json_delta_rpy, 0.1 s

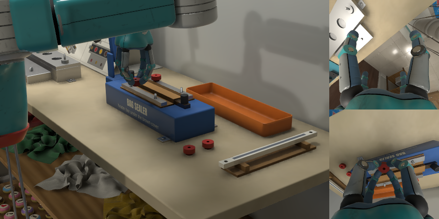R 425 -109 120, 0 1 -100, 93 38 0, 21, tips 0 -17 123, 17 0 123, 0 17 123, -17 0 123. L 339 336 191, 0 0 -100, 0 -100 0, 126, tips 0 73 123, 73 0 123, 0 -73 123, -73 0 123. Camera -275 -1090 495, 58 73 -35, 78 -63 -2

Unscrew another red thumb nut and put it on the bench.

{"right": {"position": {"x": -11.4, "y": -20.8, "z": -2.5}, "rotation": {"roll": 0.0, "pitch": -0.1, "yaw": -9.7}, "grip": 0.05, "index": {"index_x": 0.0, "index_y": -1.0, "index_z": -0.3}, "middle": {"middle_x": 0.0, "middle_y": -0.6, "middle_z": -1.0}, "ring": {"ring_x": -0.2, "ring_y": -1.0, "ring_z": 0.3}}}
